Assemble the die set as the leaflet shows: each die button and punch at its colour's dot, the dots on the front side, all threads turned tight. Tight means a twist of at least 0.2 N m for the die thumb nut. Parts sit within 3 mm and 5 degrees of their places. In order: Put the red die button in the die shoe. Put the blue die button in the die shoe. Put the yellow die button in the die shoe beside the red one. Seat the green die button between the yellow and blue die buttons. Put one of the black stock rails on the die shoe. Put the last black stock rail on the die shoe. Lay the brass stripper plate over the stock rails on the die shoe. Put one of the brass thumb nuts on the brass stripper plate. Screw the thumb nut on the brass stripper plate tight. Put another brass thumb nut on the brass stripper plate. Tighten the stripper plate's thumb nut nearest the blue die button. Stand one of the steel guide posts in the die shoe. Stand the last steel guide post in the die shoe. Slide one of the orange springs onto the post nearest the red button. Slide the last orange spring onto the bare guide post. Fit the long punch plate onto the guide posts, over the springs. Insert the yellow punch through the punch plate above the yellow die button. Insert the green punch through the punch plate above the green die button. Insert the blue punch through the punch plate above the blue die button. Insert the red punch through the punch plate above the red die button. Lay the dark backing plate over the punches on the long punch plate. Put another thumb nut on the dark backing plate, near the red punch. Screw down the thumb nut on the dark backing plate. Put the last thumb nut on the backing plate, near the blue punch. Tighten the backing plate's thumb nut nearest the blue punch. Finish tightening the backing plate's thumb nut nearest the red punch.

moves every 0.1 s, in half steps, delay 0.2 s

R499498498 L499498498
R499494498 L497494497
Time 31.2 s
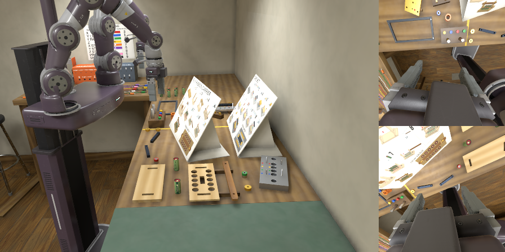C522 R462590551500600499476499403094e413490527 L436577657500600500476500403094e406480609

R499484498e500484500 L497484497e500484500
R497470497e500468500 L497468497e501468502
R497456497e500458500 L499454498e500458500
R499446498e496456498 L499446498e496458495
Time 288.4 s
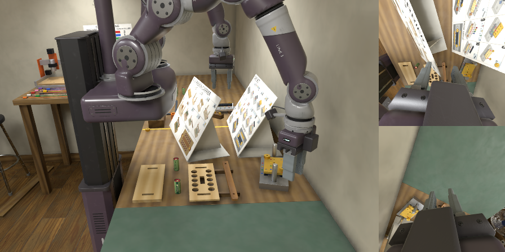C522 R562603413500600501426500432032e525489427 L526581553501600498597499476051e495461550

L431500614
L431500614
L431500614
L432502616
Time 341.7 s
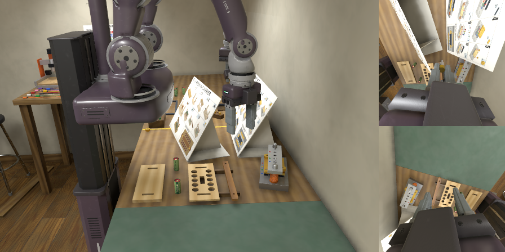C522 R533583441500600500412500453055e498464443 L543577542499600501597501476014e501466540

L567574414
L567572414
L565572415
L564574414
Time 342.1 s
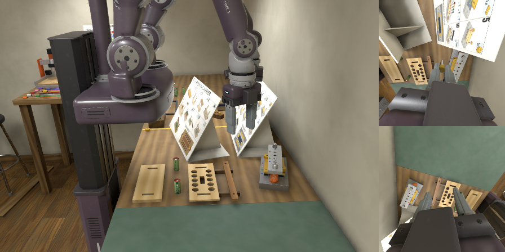C522 R533583441500600500412500453055e498464443 L558592524499600501597501476014e517480530

L565574415
L560572422
L547570438
L533564455
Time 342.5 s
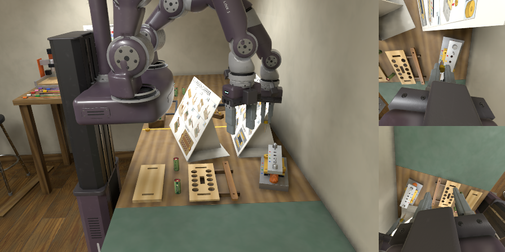C522 R533583441500600500412500453055e498464443 L572608507499600501597501476014e527499519

L520550473
L508536488
L502524496
L499514498
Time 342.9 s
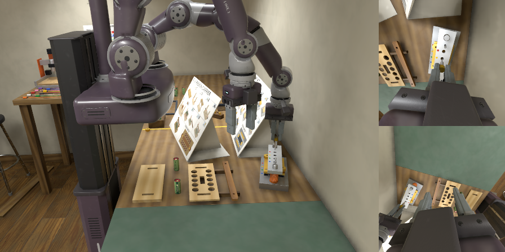C522 R533583441500600500412500453055e498464443 L577619500500600500597500476014e531512515

L499506498
hold
hold
hold
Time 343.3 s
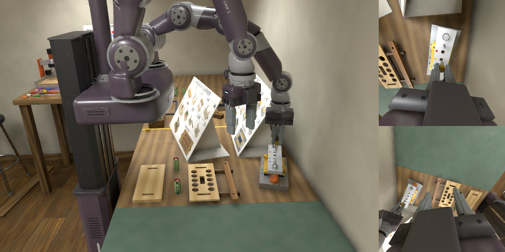C522 R533583441500600500412500453055e498464443 L577621499500600500597500476014e531514514

hold
hold
R498498504 L498498504
hold
L498498504
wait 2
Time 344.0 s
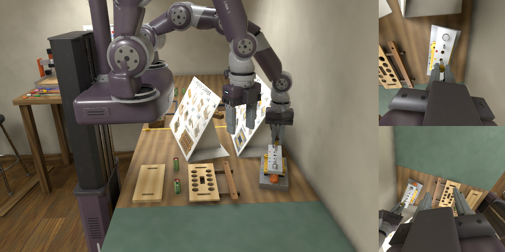C522 R533583441500600500412500453055e498464443 L577621500500600500597500476014e531514515

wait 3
L496500501
L493504498
L493506498499500498500
L494508499
L497510500
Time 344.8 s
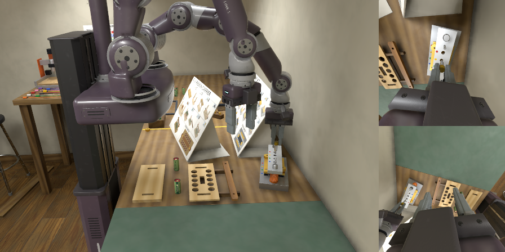C522 R533583441500600500412500453055e498464443 L577622500500600500597500476014e531515514

L498510501
L498510501
L498508501
L498508501
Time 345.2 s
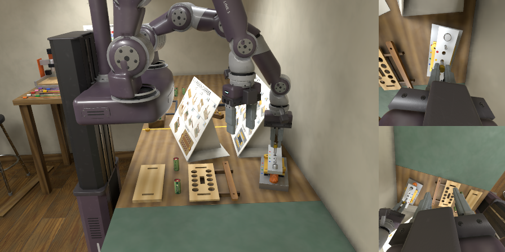C522 R533583441500600500412500453055e498464443 L576625500500600499597499476014e532517514

L498510501
L496510501
L497508500
L498510501
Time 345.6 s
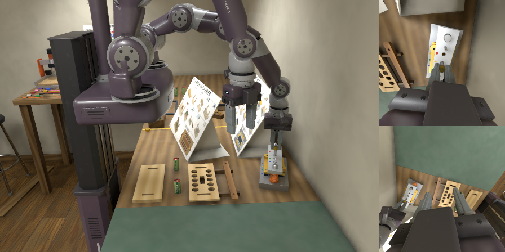C522 R533583441500600500412500453055e498464443 L576627500500600499597500476014e532519514

L497510503
L496510501
L496508501
L497508503
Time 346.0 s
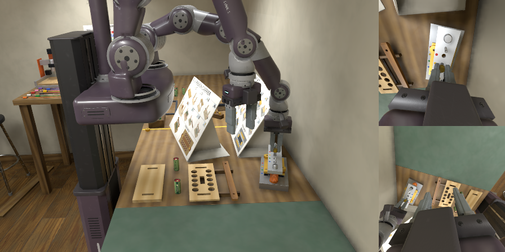C522 R533583441500600500412500453055e498464443 L576630500501600499597499476014e532521514

L498508504
L498510504
L498510501
L498506501
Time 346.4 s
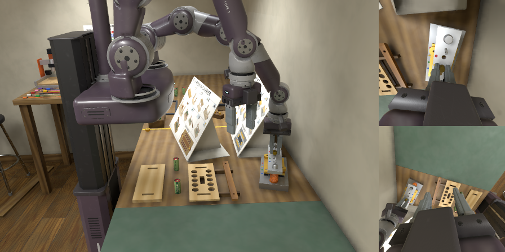C522 R533583441500600500412500453055e498464443 L576631500501600499597499476014e532522514

hold
hold
L497500503500500500510
L497500503500500500507
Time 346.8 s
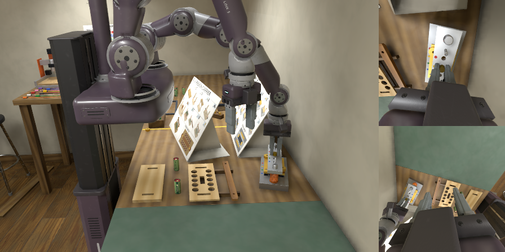C522 R533583441500600500412500453055e498464443 L577633500501600499597499476014e532524514

hold
R497498503
L497492500
L496472501
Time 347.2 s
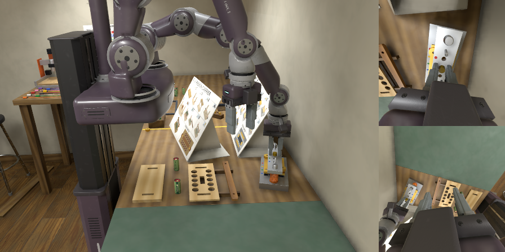C522 R533583441500600500412500453055e498464443 L576633500500600499597499476021e532524514

L492448506
L482424520
L467410535500500500503
L450404552
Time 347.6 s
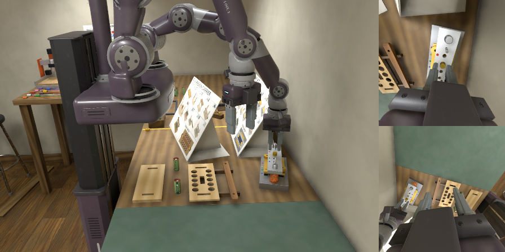C522 R533583441500600500412500453055e498464443 L575624502501600499597499476021e531514516

L437408565
L432410572
L432412569501500504503
L432410569
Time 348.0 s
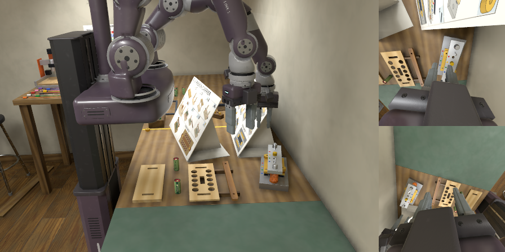C522 R532583441500600500412500453055e498464443 L563604514502600499597498476024e522491524

L431414570
L429418574
L424430578501500502505
L418454583
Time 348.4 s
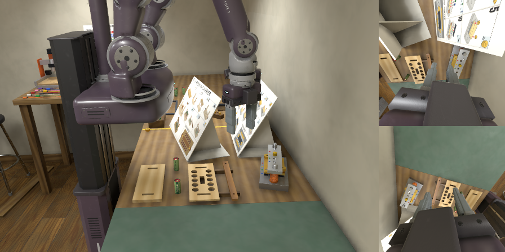C522 R533583441500600500412500453055e498464443 L549586529501600499597498476027e508473533

L412478588503500503500
L410492592
L409496593503500503505
L410498592
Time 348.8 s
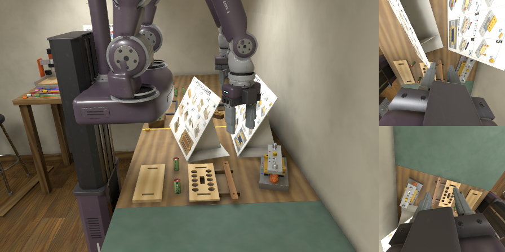C522 R532583442500600500412500453055e498464443 L531580547501600499597498476032e494464543

L409500593
L406500593
L407502592
L407512592
